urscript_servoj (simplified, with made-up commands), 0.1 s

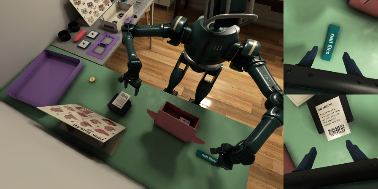R joints 95 59 -90 104 -100 83 55, 511 -293 903, 28 -4 -96, -16 -99 -1, 81. L joints 100 38 -111 56 -69 79 -70, 602 319 866, 3 -12 -99, -100 -10 -2, 69. Torso joints 293. Base. Camera 849 40 1720, -38 -28 -88, -53 85 -4
right: servoj([1.6575, 1.0254, -1.5718, 1.8132, -1.7377, 1.4561, 0.9533])
right: rq_move(68)
left: servoj([1.7493, 0.6657, -1.9344, 0.9822, -1.2034, 1.3777, -1.2189])
left: rq_move(95)
set_torso([0.293])
set_base([0.000, 0.000, 0.0000])

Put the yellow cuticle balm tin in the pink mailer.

right: servoj([1.6425, 1.1341, -1.5580, 1.7561, -1.7415, 1.4332, 0.8225])
left: servoj([1.7468, 0.6518, -1.9318, 0.9570, -1.2021, 1.4003, -1.2624])
